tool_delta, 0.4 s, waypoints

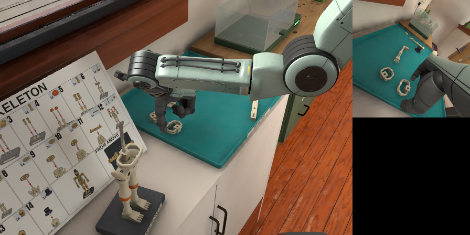R -9 641 784, 0 100 -1, 62 0 78, 40, tips 19 15 149, 20 97 150, 8 52 90, -14 48 79. Camera 694, 0 63 78, 100 0 0

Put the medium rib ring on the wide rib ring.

R507514525499501500499t500500500i500500500m500501500r500499501
